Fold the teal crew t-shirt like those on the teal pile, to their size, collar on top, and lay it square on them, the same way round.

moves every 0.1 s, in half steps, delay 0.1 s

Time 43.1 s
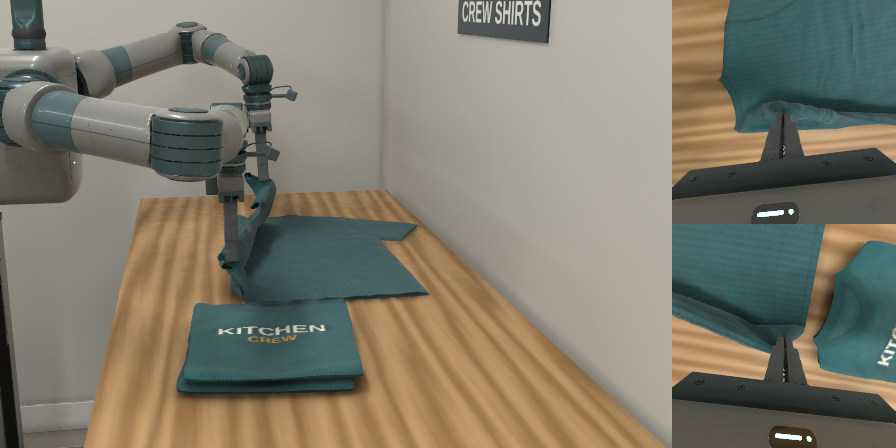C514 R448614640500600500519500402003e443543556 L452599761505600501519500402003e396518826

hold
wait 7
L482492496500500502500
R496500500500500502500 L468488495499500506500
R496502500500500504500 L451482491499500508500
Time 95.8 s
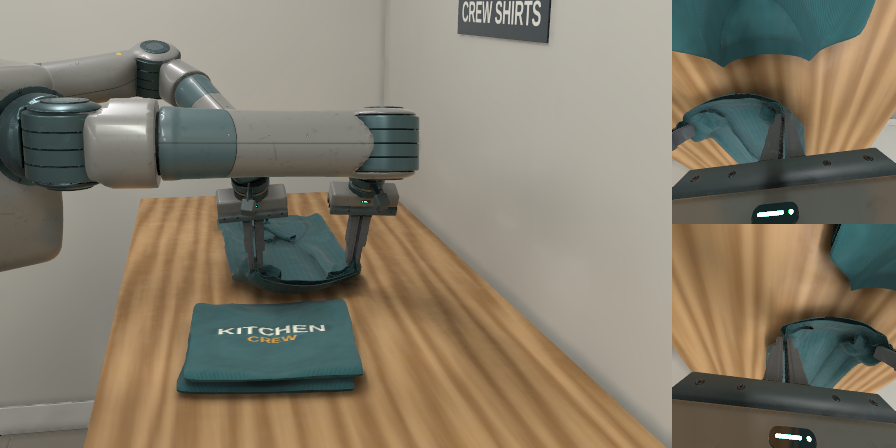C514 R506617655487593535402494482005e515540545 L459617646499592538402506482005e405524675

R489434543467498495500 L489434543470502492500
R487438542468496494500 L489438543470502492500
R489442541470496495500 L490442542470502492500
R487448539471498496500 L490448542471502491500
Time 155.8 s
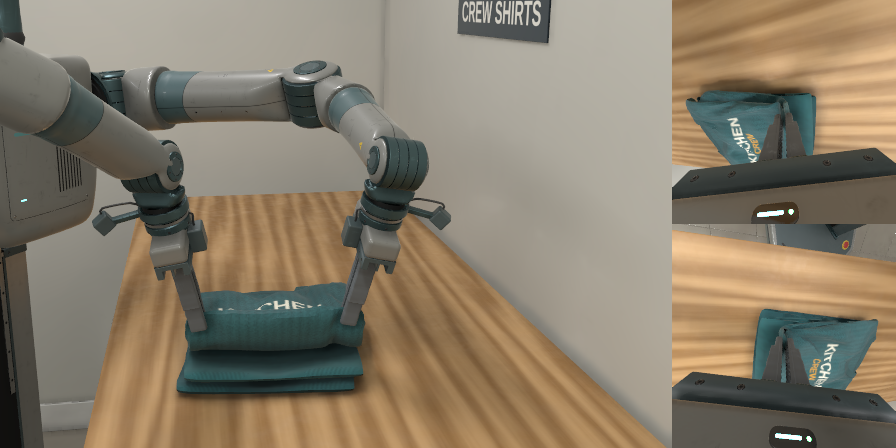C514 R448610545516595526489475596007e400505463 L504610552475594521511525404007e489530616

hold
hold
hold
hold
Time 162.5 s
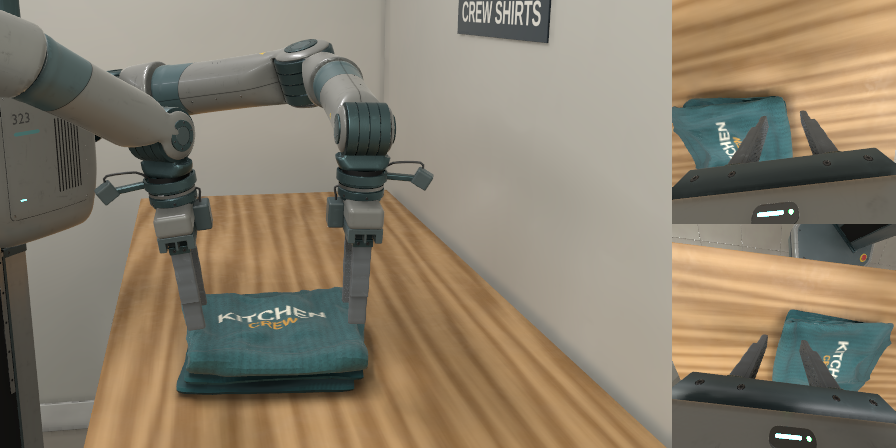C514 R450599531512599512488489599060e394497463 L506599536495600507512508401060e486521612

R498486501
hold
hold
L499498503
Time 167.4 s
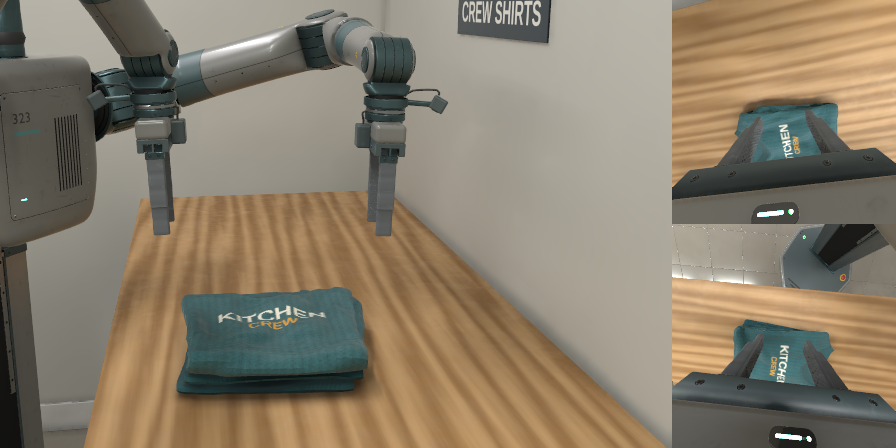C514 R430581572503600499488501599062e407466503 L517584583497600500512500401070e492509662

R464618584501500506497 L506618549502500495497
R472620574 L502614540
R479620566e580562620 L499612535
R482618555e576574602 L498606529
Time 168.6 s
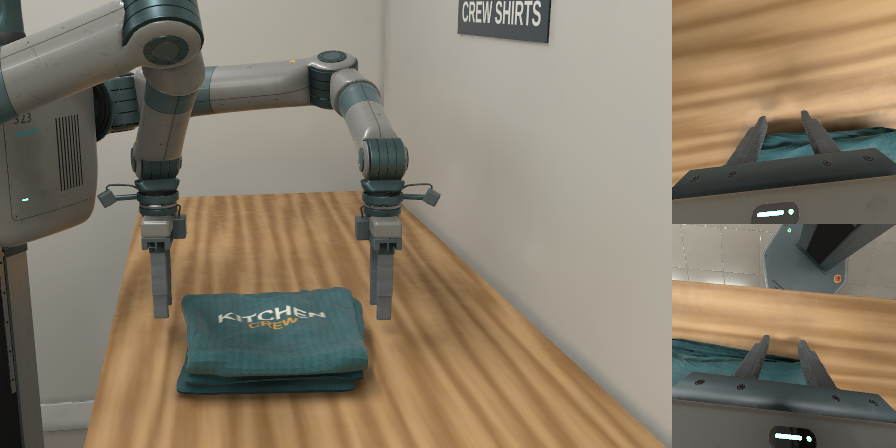C514 R423623594499600499488501599054e440498535 L518623595500600500512500401064e495529673

hold
hold
hold
R498498496 L498498496
L497498495
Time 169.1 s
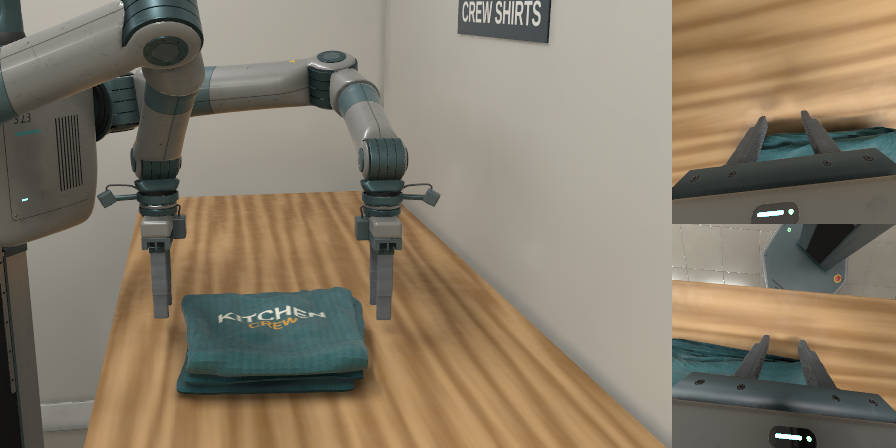C514 R423623594500600499488500599054e440498535 L518623595500600500512500401064e495529673

hold
R498500496 L498498496
hold
hold
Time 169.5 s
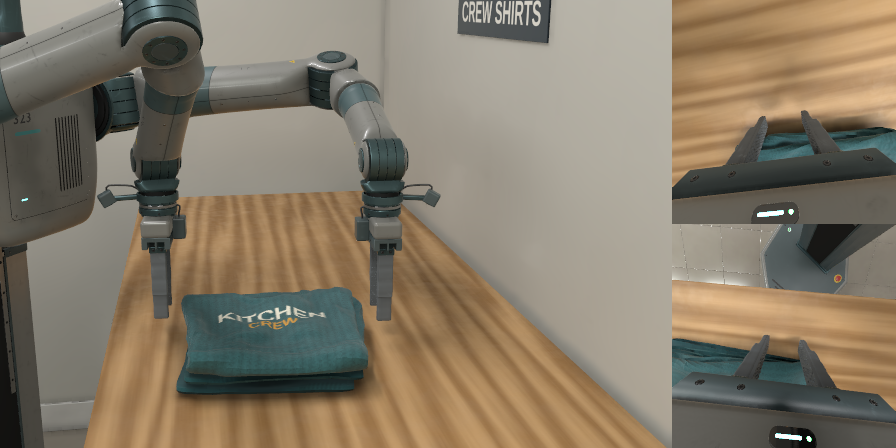C514 R423623594500600499488500599054e440498535 L518623595500600500512500401064e495529672

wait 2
R497504499e503512494 L497502499
R498508501e508522489 L497506499
R498512501e510532485 L496512500
R500512500e510534485 L495514498
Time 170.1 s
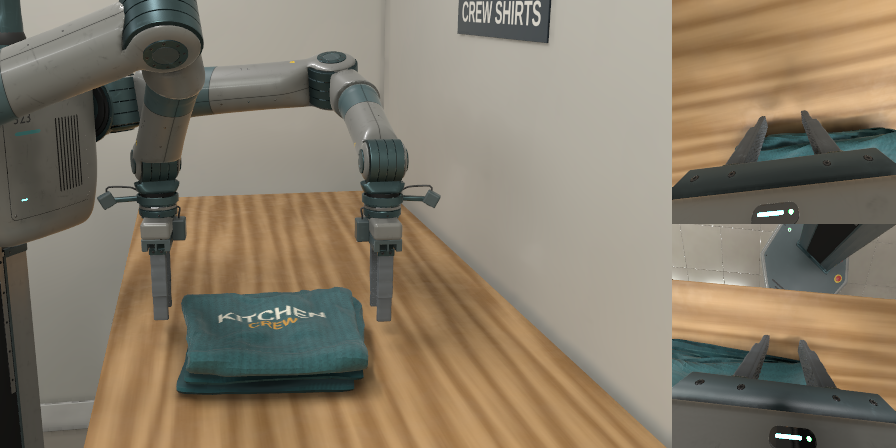C514 R423624594500600499488500599054e440499534 L518624595500600500512500401064e495529672

R500514500e510534485 L495514498
R500514500e510532485 L493514499
R501514502 L493512499
R501514502 L493512499
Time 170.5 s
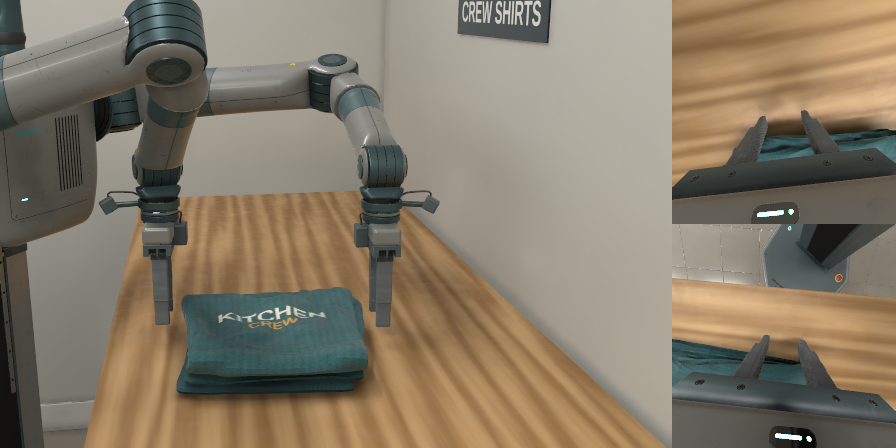C514 R424626594500600499488500599054e442504532 L518626595500600500512500401064e495530672

R503514501501500497500 L490512499
R505512502 L488510500
R507510501 L486510499
R510506501 L485504497
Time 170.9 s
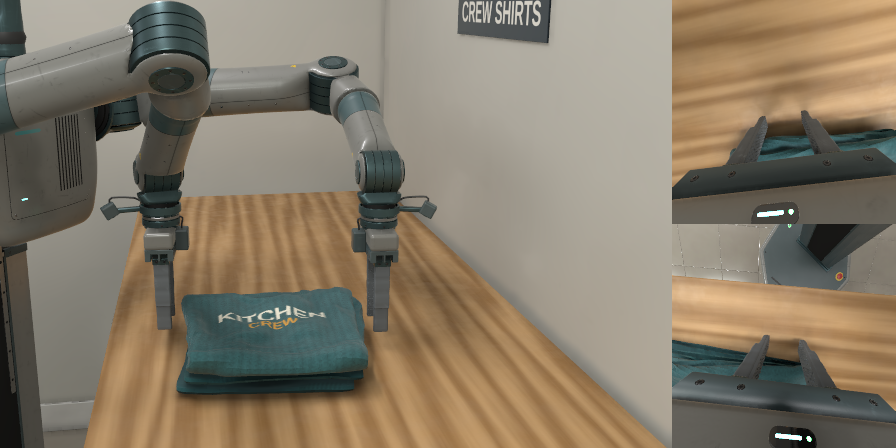C514 R425628595500600500488500599054e443507532 L517628594500600500512500401064e495531672

R510502501 L483500498
R513498502 L482496496
R513496502 L483494498
R513494502 L483494498
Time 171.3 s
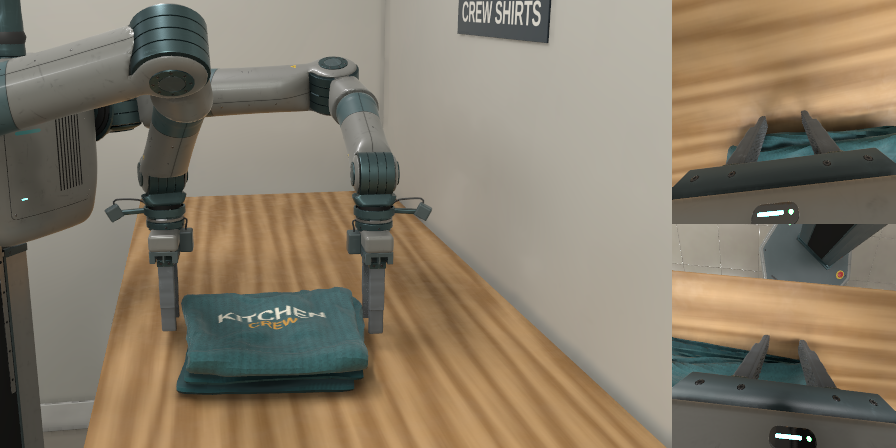C514 R427629595500600500488500599054e443508532 L515629594500600500512500401064e495532672

R512494500 L483492498
R512494500 L482492496
R512494500 L482492496
R513492499 L482492496
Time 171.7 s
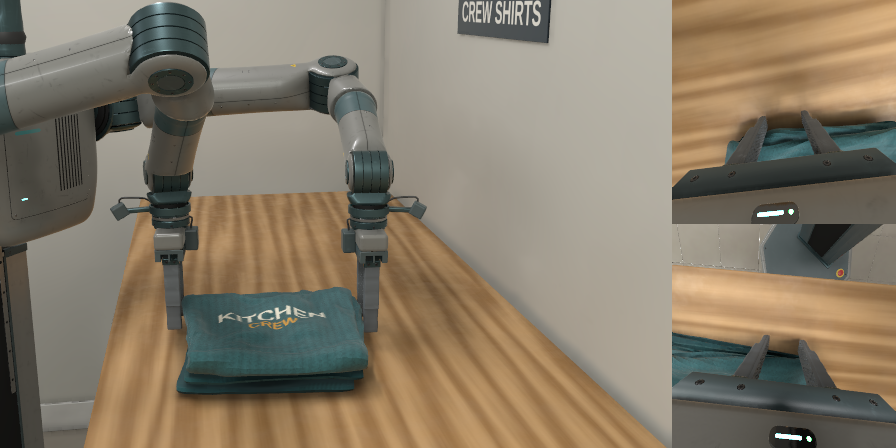C514 R429628595500600500488500599054e443507532 L512628594500600500512500401064e495531672

R514492501 L483490498
R513492502 L483490498
R512492500 L483490498
R510492501 L483490498
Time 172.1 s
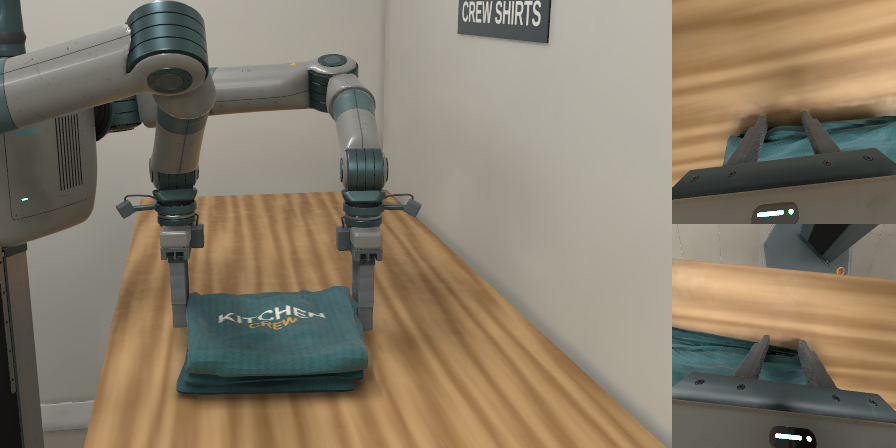C514 R431627596500600500488500599054e443507531 L510627594500600500512500401064e495531672

R512490500 L483488498
R512490500 L485488497
R512490500 L485488497
R509490500 L486488499
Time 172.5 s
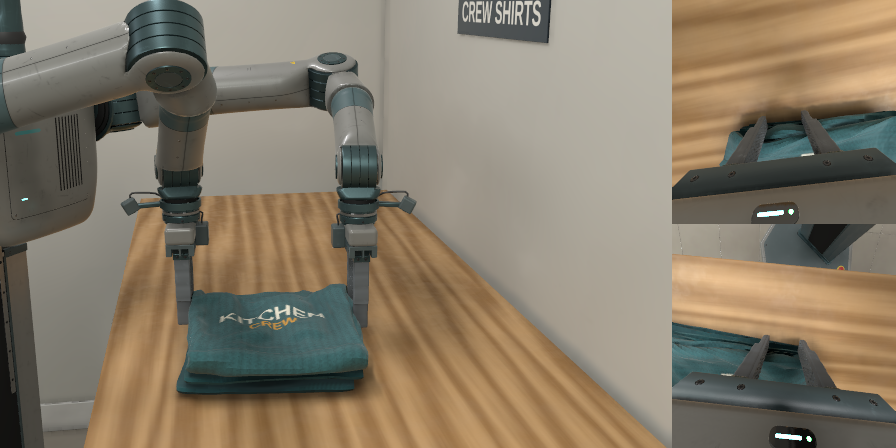C514 R433626596501600500488500599054e442506530 L508626593500600500512500401064e495530673

hold
L493494499
hold
hold
R478492498 L516494500
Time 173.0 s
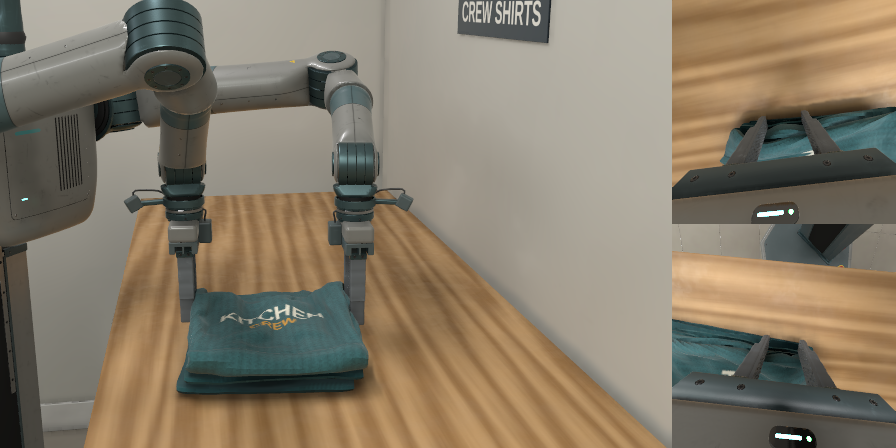C514 R435625596500600500488500599054e442506530 L507625593500600500512500401064e495529673

R460486494500500500506e495486498 L533488502502500499504
R452474492e491474496 L540476503e501490493
R460460490501498502515e484466488 L537462500502500499507e500482491
R471438484e477452474 L526440497e497470495
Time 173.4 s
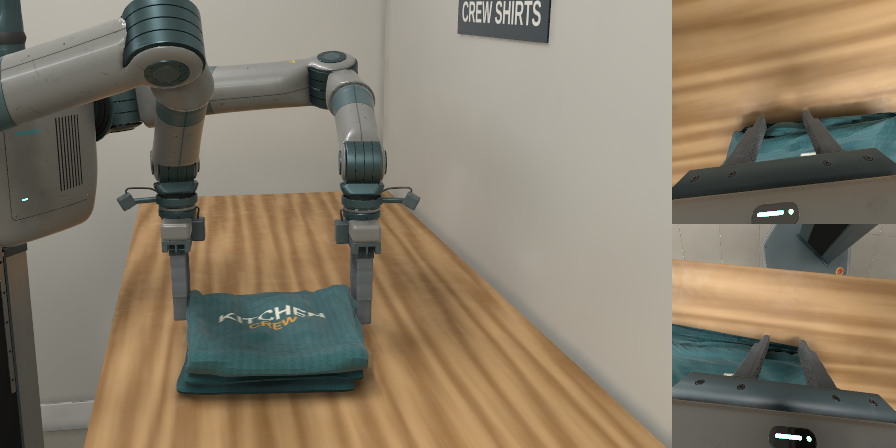C514 R431624595501600500488500599054e441504530 L511624594500600500512500401068e495529673

R481420478501500502524 L517422493500500500508e495460496
R488404470500500500500 L510406490
R493394467500500500510 L506394485500500500509
R499392464 L502390483
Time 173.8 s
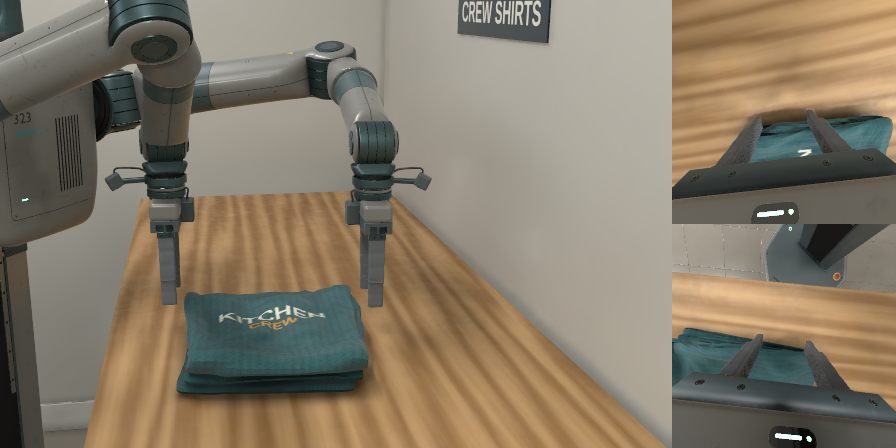C514 R428613593500600500488500599078e437495525 L515614593500600500512500401083e494523672

R503390464500500500510 L499390482500500500509
R506392460 L497392479
R509394458500500500510e439446431 L494394476500500500509
R511396458 L490394474
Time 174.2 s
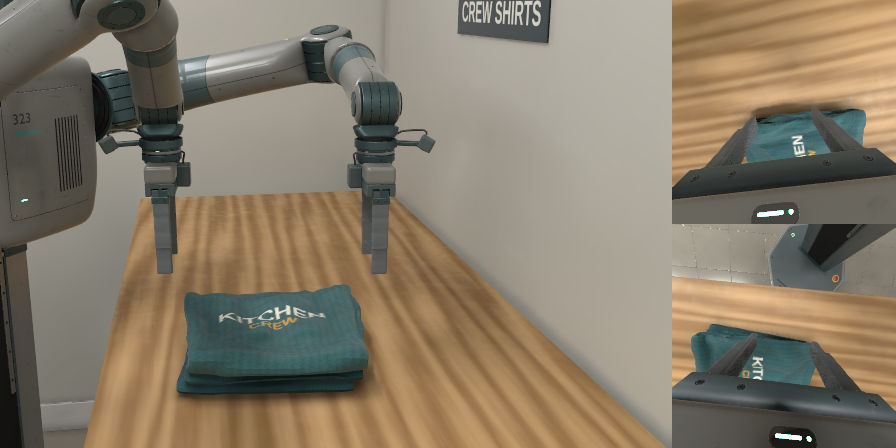C514 R428597587500600500488500599098e429485515 L515598591500600500512500401101e493515671

R513398457500500500508 L487396473502500499507
R516402455 L485400472e488448470
R519408455500500500507 L484406470500500500506e487448468
R519416455 L482414471e488454470
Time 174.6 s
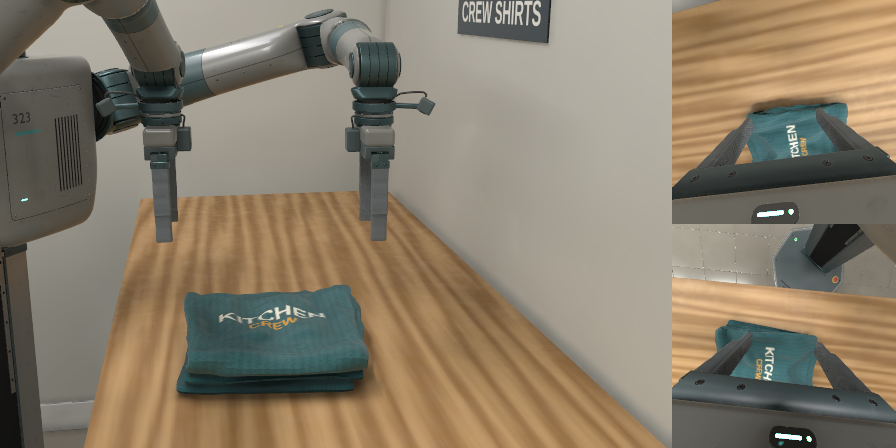C514 R430581581501600500488500599116e419477505 L514582587500600500512500401117e491508668

R518424458498500501505 L480420472500500500505
R520432462 L480428472
R518440467 L480438477
R513458477 L486456483
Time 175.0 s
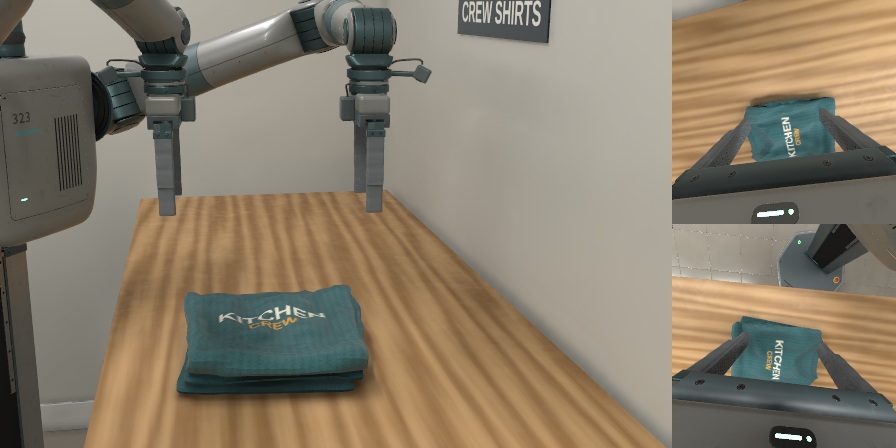C514 R434569574500600500488500599128e412474497 L511569582500600500512500401128e489500664

R507476487500500500500
hold
hold
L497498499
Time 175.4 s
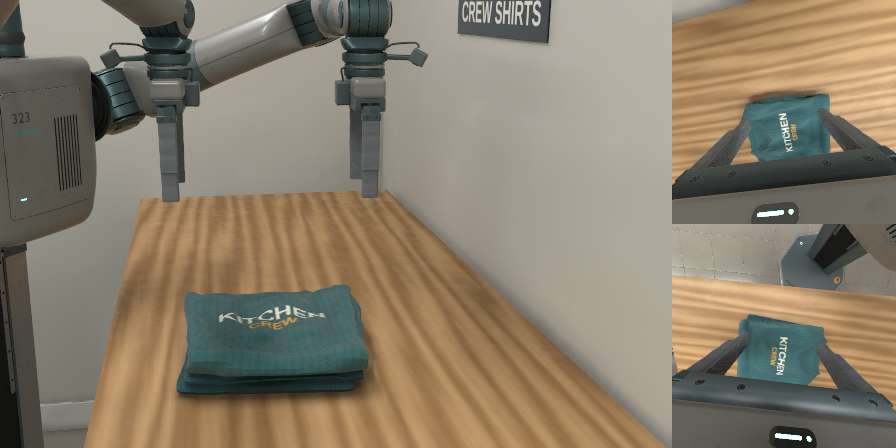C514 R436564571500600500488500599128e409474494 L510564580500600501512501401128e489498662

hold
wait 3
L496498502
hold
hold
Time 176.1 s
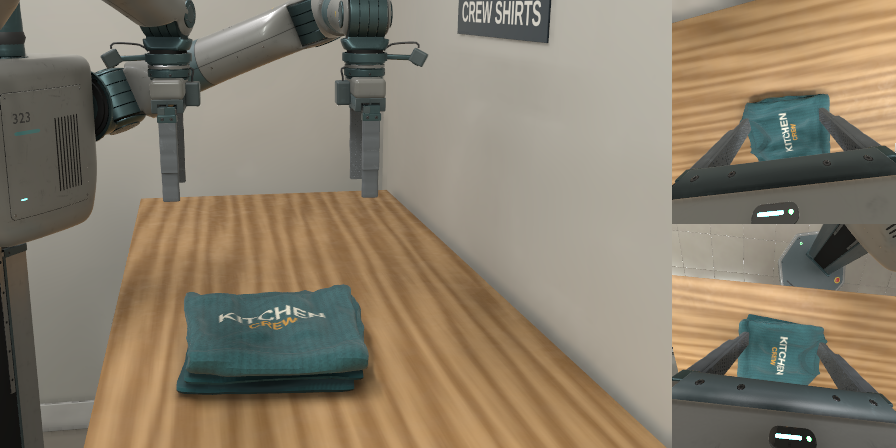C514 R436564571500600500488500599128e409474494 L510564580500600501512501401128e489498662

hold
hold
R490516510500500500493 L500518509500500500495
R483536523500500500484 L506538519500500500489
R476558536 L510562531
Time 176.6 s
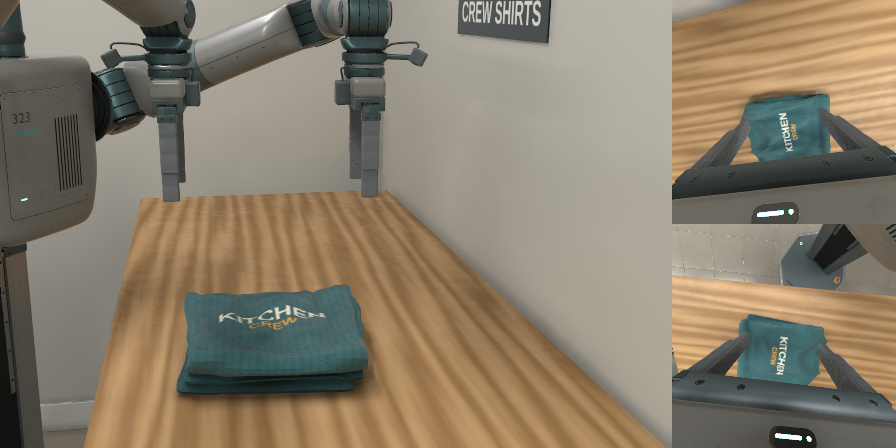C514 R436564572500600500488500599121e409474494 L510564580500600500512500401123e489498663

R474574544500500500490 L514576538500500500492
R471586548 L516588541
R470596549500500500488e557528562 L514598542500500500491e512552534
R471604550e563534568 L514606542e512554534
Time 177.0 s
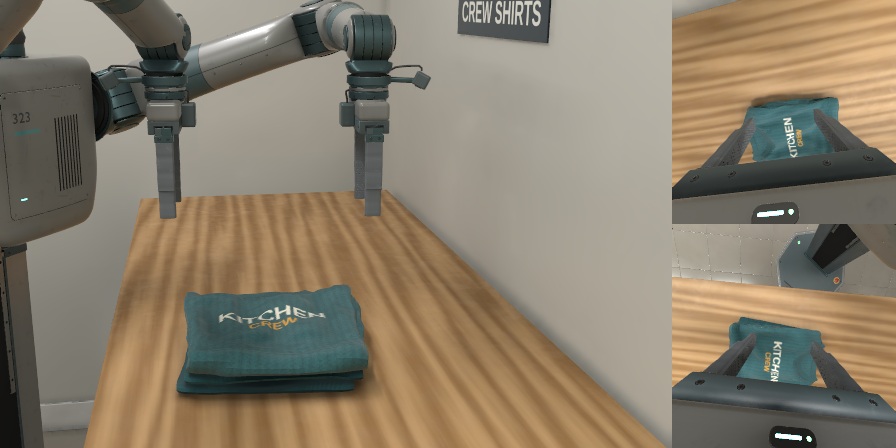C514 R432575577500600500488500599102e415476501 L512575585500600501512501401109e490504667

R472612549500500500488e565542574 L513614541499500498491e514558533
R476616547e568552574 L509618538e515562531
R478618544502500499493e568560574 L508620535499500498497e511564524
R483616539e564566570 L503618530e510564518
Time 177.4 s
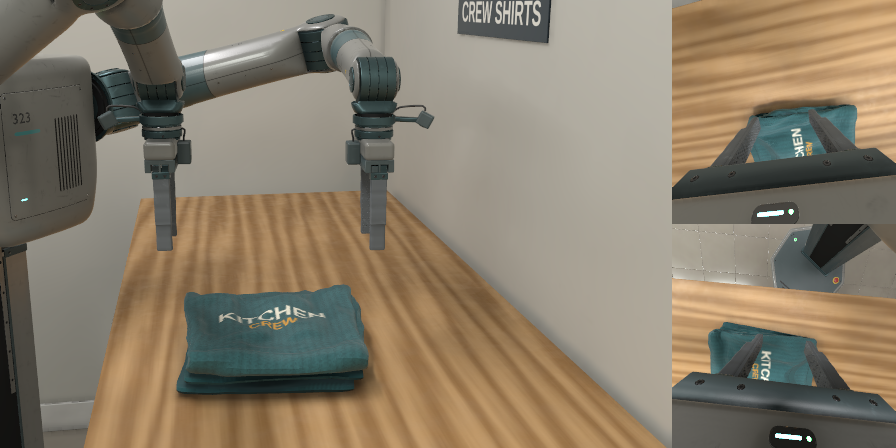C514 R429591585500600499488500599078e425481512 L515592592500600500512500401091e492512673

R484614534502500499496e561572565 L500614525e509562513
R488608527e554574557 L498608522e507560508
R490602524500500500497e548574551 L498600517500500500496e508556502
R494592519e540570544 L499590514e509550500
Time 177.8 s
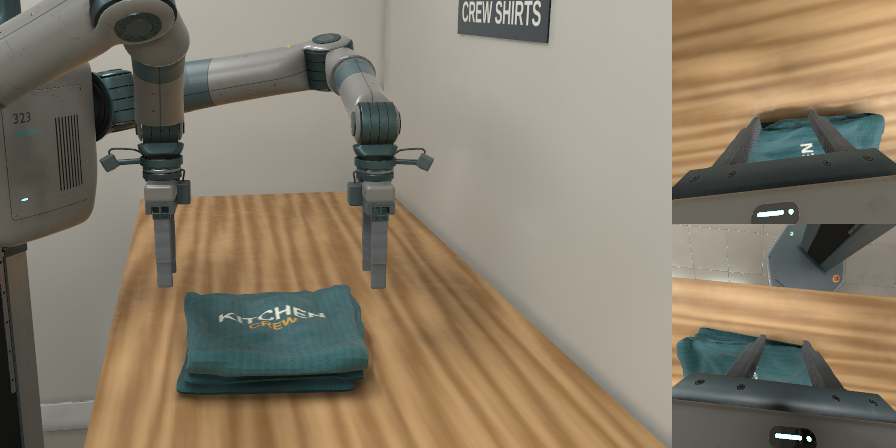C514 R427609591500600500488500599067e435491523 L515610596500600500512500401088e494522676

R494578515 L497576511
R496554509 L497552506
hold
hold
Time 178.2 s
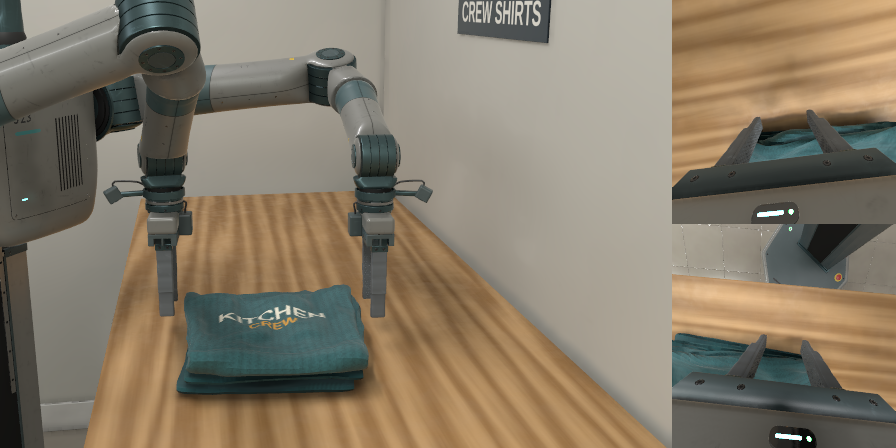C514 R426622593499600500488500599064e440501530 L515623598500600500512500401084e494528676

hold
hold
hold
hold
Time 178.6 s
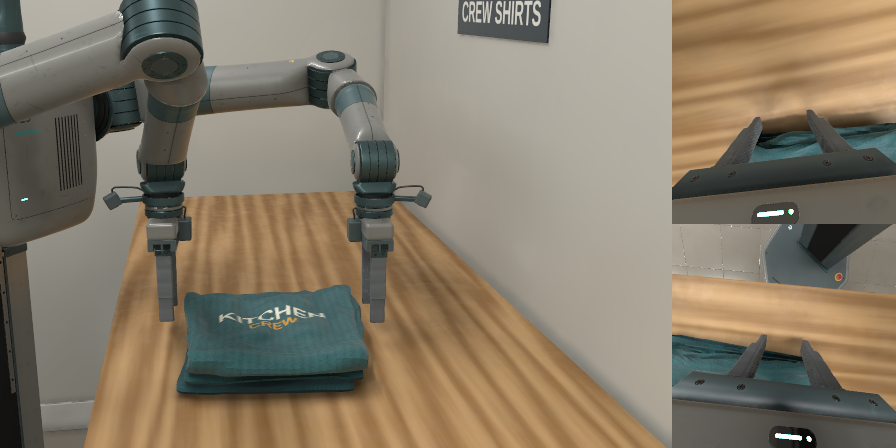C514 R426624594500600500488500599064e441502530 L515625598500600500512500401084e494529676

R502500499 L495498498
R504500500 L490500499
R509500500 L486500499
R512500500 L483500498
R513502499 L483500498
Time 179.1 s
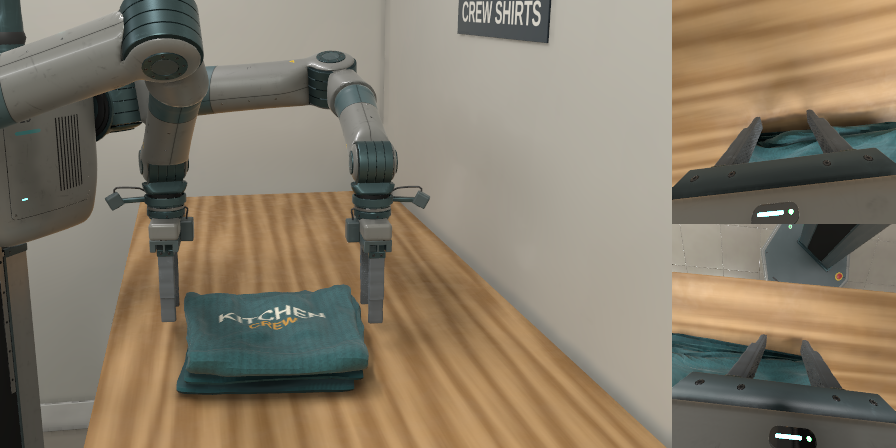C514 R427624594500600500488500599064e441502530 L514625598500600500512500401084e494529676

R514502501 L482500496
R514502501 L482500496
R514502501502500499500 L482500496
R514502501 L482498496
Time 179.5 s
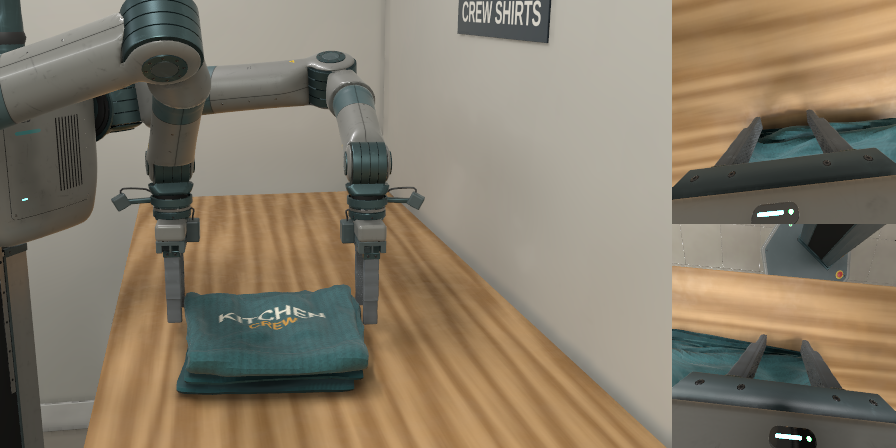C514 R430624594499600500488500599064e441503530 L512625598500600500512500401084e494529676

R514502501 L480498497
R512502500 L480498497
R512502500 L481500499
R512502500499500498500 L483500498
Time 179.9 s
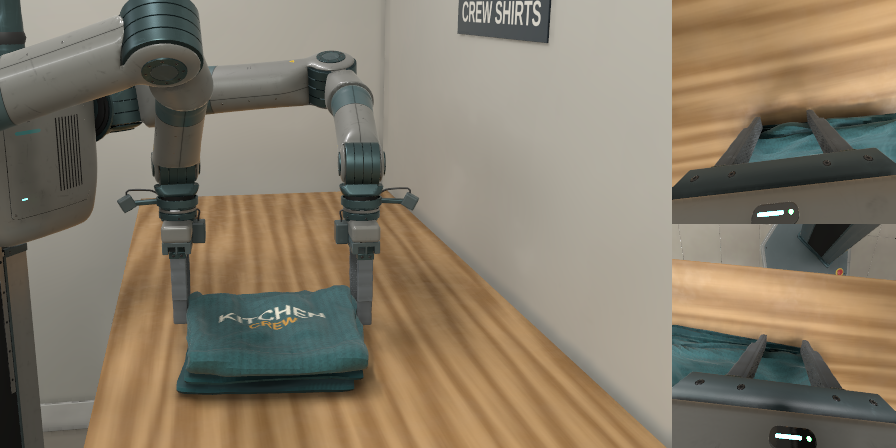C514 R432625594500600500488500599064e441504529 L510625598500600500512500401084e494529676

R514502501 L481500499
R514502501 L480500497
R514502501 L480498497
R514502501 L482498496
